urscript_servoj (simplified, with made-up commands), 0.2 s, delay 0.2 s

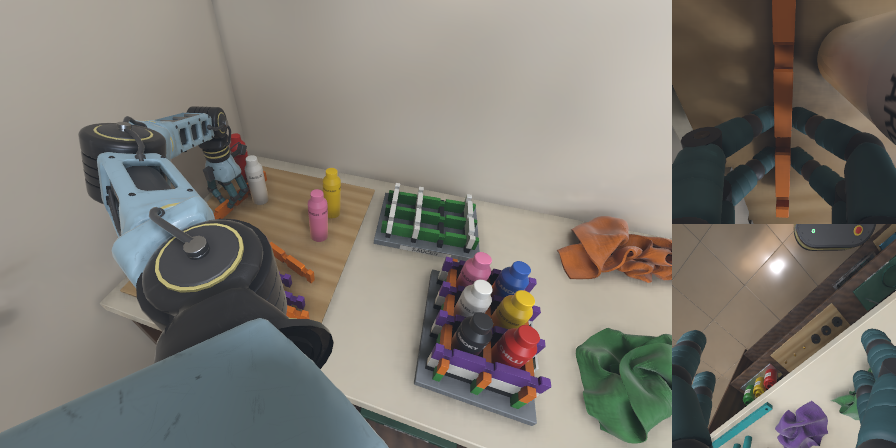R joints -8 126 23 119 -53 83 127, 379 -284 1163, 0 0 -100, 0 100 0, 112, tips 19 -66 131, 19 66 131, -19 66 131, -19 -66 131. L joints 92 110 -114 53 -77 72 -115, 136 765 917, 0 0 -100, 55 -84 0, 5, tips 18 10 130, 19 -11 131, -19 -11 131, -19 10 130. Torso joints 751. Base. Head 62 45. Camera 90 74 1454, 33 62 -71, 88 -47 0
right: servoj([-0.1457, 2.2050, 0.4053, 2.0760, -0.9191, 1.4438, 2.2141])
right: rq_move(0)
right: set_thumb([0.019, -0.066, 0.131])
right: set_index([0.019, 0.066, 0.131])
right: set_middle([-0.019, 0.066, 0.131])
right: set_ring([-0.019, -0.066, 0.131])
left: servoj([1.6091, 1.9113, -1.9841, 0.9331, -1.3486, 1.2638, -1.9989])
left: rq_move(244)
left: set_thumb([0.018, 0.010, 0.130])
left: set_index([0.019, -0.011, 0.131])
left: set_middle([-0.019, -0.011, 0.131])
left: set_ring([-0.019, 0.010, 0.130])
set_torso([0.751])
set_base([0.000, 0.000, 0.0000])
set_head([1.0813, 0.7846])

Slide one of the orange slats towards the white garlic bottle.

left: servoj([1.6094, 1.9100, -1.9881, 0.9312, -1.3464, 1.2597, -2.0003])
left: rq_move(241)
left: set_thumb([0.018, 0.012, 0.130])
left: set_index([0.019, -0.013, 0.131])
left: set_middle([-0.019, -0.013, 0.131])
left: set_ring([-0.019, 0.012, 0.131])
set_base([0.000, 0.000, -0.0002])
